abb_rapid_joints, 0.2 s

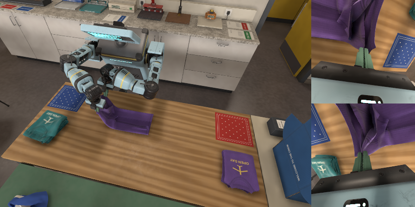R joints 132 7 -104 70 109 -97 -119, 543 -50 964, -14 -18 -97, 1 98 -18, 4. L joints 112 10 -75 113 79 -97 100, 396 -51 966, 14 -17 -98, -1 -98 17, 2. Torso joints 388. Base. Camera 1197 455 1865, -66 -11 -74, -20 98 4
T_ROB_R: MoveAbsJ [132.0,7.0,-103.6,69.7,108.6,-96.7,-118.7], vmax, fine, tool0;
T_ROB_R: g_MoveTo 3.6;
T_ROB_L: MoveAbsJ [111.5,10.0,-74.9,112.9,79.2,-97.1,100.1], vmax, fine, tool0;
T_ROB_L: g_MoveTo 1.9;
Set_torso [388.1];
Set_base [0.0,0.0,0.0];

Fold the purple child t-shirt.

T_ROB_R: MoveAbsJ [132.0,6.8,-103.6,69.5,108.6,-96.8,-118.7], vmax, fine, tool0;
T_ROB_R: g_MoveTo 0.3;
T_ROB_L: MoveAbsJ [111.5,10.2,-74.9,113.1,79.2,-97.1,100.1], vmax, fine, tool0;
T_ROB_L: g_MoveTo 0.0;
Set_base [0.0,1.1,0.0];
